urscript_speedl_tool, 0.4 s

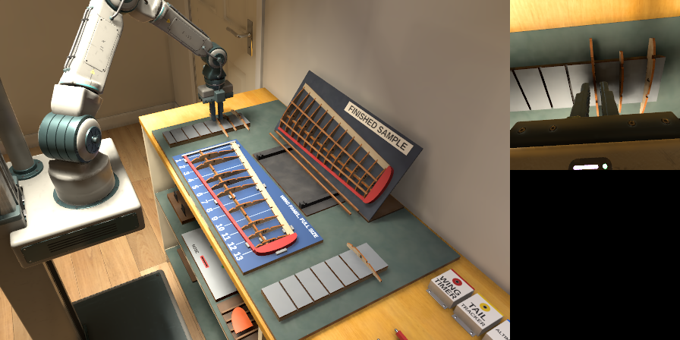R -122 743 1246, 1 100 -1, 88 0 47, 15. Base. Camera 801, 1 62 79, 100 -2 0

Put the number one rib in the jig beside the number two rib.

speedl(in_tool([0.003, 0.000, 0.026, 0.00, 0.00, 0.00]), a=5)
rq_move(220)
set_base([0.000, 0.000, 0.000])
